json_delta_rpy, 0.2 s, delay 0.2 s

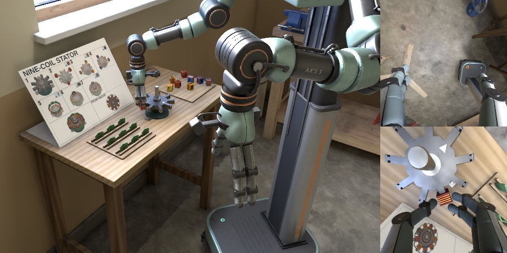R 490 -293 72, -3 5 -100, 13 99 4, 23, tips 0 -21 145, 12 23 147, -12 15 145. L 464 547 375, 0 0 -100, 0 -100 0, 126, tips 0 75 145, 12 -74 147, -12 -74 147. Base. Camera 711 1053 835, -26 -80 -54, -96 29 4

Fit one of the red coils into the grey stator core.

{"right": {"position": {"x": 8.7, "y": 1.7, "z": -0.2}, "grip": 0.21}}
